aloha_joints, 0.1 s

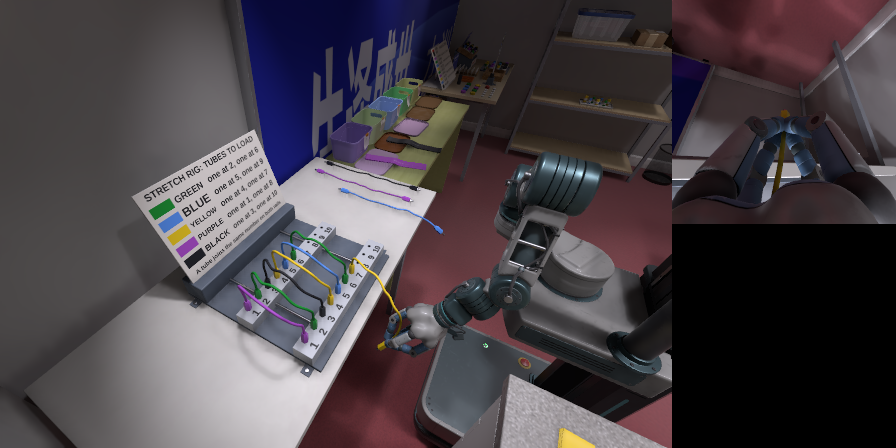R joints 29 -119 49 120 33 -6 18, 391 292 745, 55 25 -80, 22 88 43, 2, tips 0 -8 160, 10 0 157, 0 13 159, -12 0 159. Torso joints 559. Base. Camera 327 731 1515, 37 -66 -66, -87 -49 1
[0.514, -2.076, 0.852, 2.097, 0.579, -0.100, 0.316, 0.01, 0.000, -0.008, 0.160, 0.010, 0.000, 0.157, 0.000, 0.013, 0.159, -0.012, 0.000, 0.159, 0.559, 0.000, 0.000, 0.000]

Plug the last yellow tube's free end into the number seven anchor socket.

[0.590, -2.057, 0.554, 2.323, 0.486, -0.113, 0.101, 0.00, 0.000, 0.019, 0.143, -0.018, 0.000, 0.137, 0.000, -0.020, 0.136, 0.021, 0.000, 0.136, 0.559, 0.000, 0.000, 0.000]
